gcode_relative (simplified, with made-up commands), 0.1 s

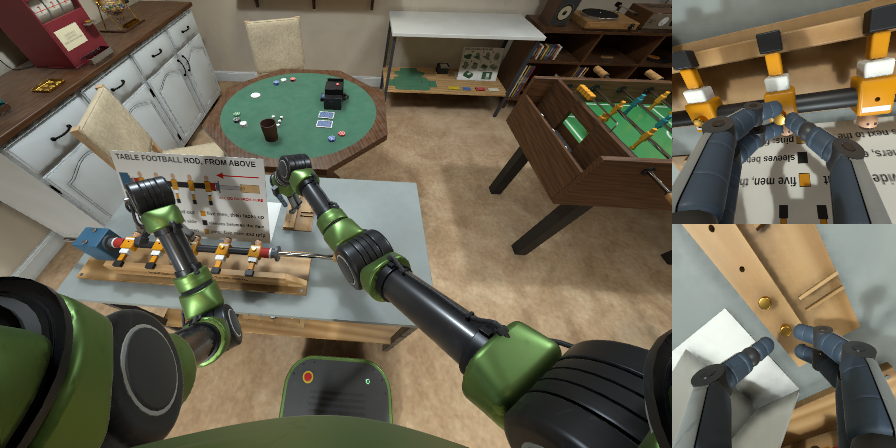R 659 217 846, 0 0 -100, -51 -86 0, 19, tips 0 -19 145, 12 18 146, -12 18 147. L 455 494 906, -2 -8 -100, 27 96 -8, 1, tips 0 9 145, 12 -10 146, -12 -7 146. Base. Camera 106 7 1543, 57 4 -82, 6 -100 0

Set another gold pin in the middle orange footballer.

T1 G91 G1 X0.0 Y0.0 Z0.0 A0.0 B0.0 C0.0 S19.8
T2 G91 G1 X-0.1 Y-0.1 Z-2.1 A0.0 B0.0 C0.0 S0.0
